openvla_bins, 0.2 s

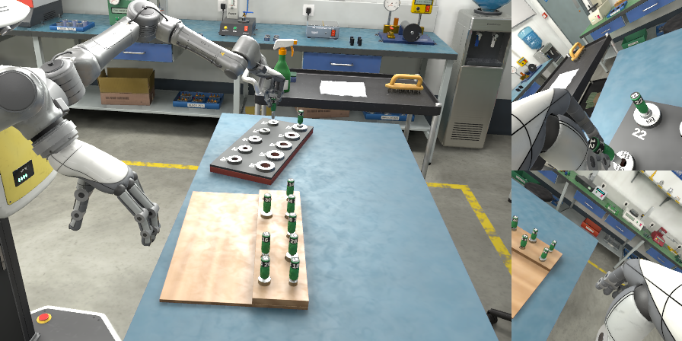R -222 85 762, -4 89 46, 99 10 -12, 104, tips 9 -10 133, 25 112 135, 7 113 135, -11 113 131. L 65 -244 1746, 1 87 49, -80 30 -52, 5, tips 16 -33 134, 17 -61 135, 7 -49 68, -12 -47 60. Base. Camera 694, 3 -89 -46

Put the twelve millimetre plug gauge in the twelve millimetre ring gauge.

128 128 128 128 128 128 255 128 128 128 128 128 128 128 128 128 128 128 128 128 129 128 127 128 129 0 128 128 128 128 128 128 128 128 128 128 128 128 128 128 128
